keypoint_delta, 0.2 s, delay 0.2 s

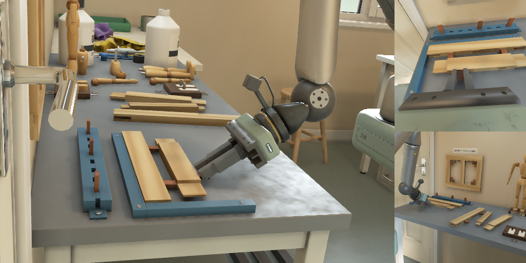R 43 320 750, -79 57 -21, -26 0 97, 15. Camera 1121, 3 32 95, 100 -9 0

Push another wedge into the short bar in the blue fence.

R498500498503500488496500517
